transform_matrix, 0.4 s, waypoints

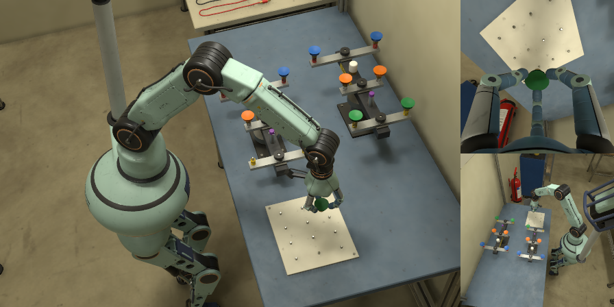R 433 -312 161, 1 -1 -100, 87 50 1, 36, tips 0 -26 146, 21 12 146, -24 14 146. Base. Camera 95 -1209 1597, 7 62 -78, 97 -23 -9
matrix: -0.497 0.868 0.013 0.433 0.868 0.497 -0.006 -0.312 -0.012 0.008 -1.000 0.161; gripper: 0.036; thumb: 0.000 -0.026 0.146; index: 0.021 0.012 0.146; middle: -0.024 0.014 0.146
base: 0.000 0.000 0.000

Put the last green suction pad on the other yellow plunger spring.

matrix: -0.614 0.790 0.004 0.357 0.790 0.614 -0.003 -0.185 -0.005 0.002 -1.000 0.192; gripper: 0.021; thumb: 0.000 -0.014 0.142; index: 0.007 0.004 0.140; middle: -0.009 0.005 0.140
